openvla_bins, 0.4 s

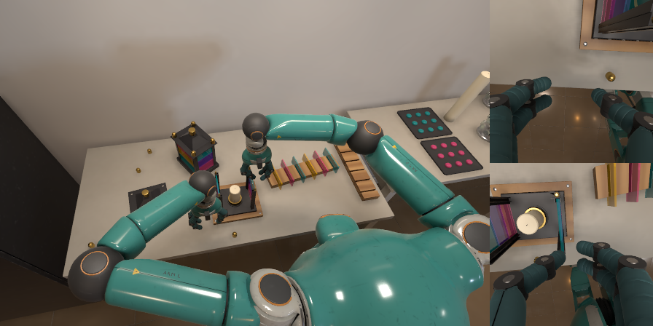R 42 41 897, 6 59 81, 98 -19 7, 12, tips 0 -15 145, 12 14 146, -12 14 146. L -119 195 884, -4 60 80, 98 -13 14, 46, tips 0 32 145, 12 -31 147, -12 -31 147. Base. Camera 953, 3 -59 -80

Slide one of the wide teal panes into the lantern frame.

128 128 128 128 128 128 24 128 128 128 128 128 128 128 128 128 128 128 128 128 128 128 93 128 128 128 128 128 128 128 128 128 125 118 128
